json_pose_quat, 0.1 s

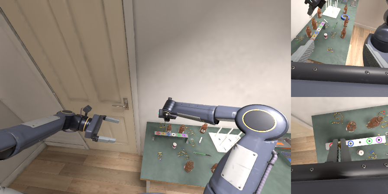R 554 -189 1065, 47 -11 -87, -22 -98 1, 4. L 378 129 1187, 0 -92 -40, -100 -3 7, 110. Base. Camera 60 -5 1608, 82 -5 -57, -6 -100 0
{"right": {"position": [0.554, -0.189, 1.065], "rotation": [0.030, 0.962, -0.105, 0.249], "gripper": 0.004}, "left": {"position": [0.378, 0.129, 1.187], "rotation": [0.402, 0.615, -0.568, 0.371], "gripper": 0.110}, "base": [0.000, 0.000, 0.000]}

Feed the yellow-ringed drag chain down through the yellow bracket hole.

{"right": {"position": [0.554, -0.189, 1.032], "gripper": 0.000}, "left": {"position": [0.379, 0.129, 1.187]}}
